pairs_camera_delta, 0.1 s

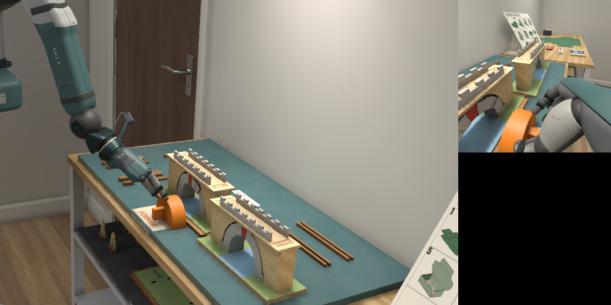R -169 93 1548, 50 65 57, 49 34 -81, 31, tips 15 15 124, 15 78 125, 6 43 75. Base. Camera 732, 7 -94 -35

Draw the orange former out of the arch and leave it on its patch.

position x=-18 y=+22 z=-17 rotation rx=-1.7 ry=-0.4 rz=+2.3 grip=-5 thumb thumb_x=+0 thumb_y=+4 thumb_z=+0 index index_x=+0 index_y=-4 index_z=+0 middle middle_x=+0 middle_y=+0 middle_z=+0 | base forward=+0 left=+0 turn_left=+0.0
